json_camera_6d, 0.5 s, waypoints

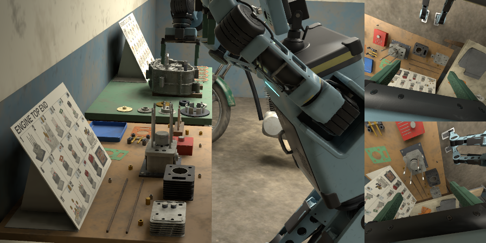R -10 -216 1786, -6 100 -3, 99 5 -14, 110. L 78 -254 1481, -3 95 32, 8 32 -94, 110. Base. Camera 760, 3 -95 -32
{"right": {"position": [-0.010, -0.216, 1.786], "rotation": [0.140, 0.033, 0.990, 0.989, 0.052, -0.142], "gripper": 0.110}, "left": {"position": [0.078, -0.254, 1.481], "rotation": [0.996, 0.004, 0.089, 0.083, 0.318, -0.944], "gripper": 0.110}, "base": [0.000, 0.000, 0.000]}

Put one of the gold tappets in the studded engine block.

{"right": {"position": [-0.010, -0.196, 1.741], "rotation": [-0.423, -0.138, 0.896, 0.906, -0.042, 0.422], "gripper": 0.110}, "left": {"position": [0.079, -0.254, 1.481], "rotation": [0.996, 0.004, 0.088, 0.082, 0.324, -0.943], "gripper": 0.110}, "base": [0.000, 0.000, 0.000]}
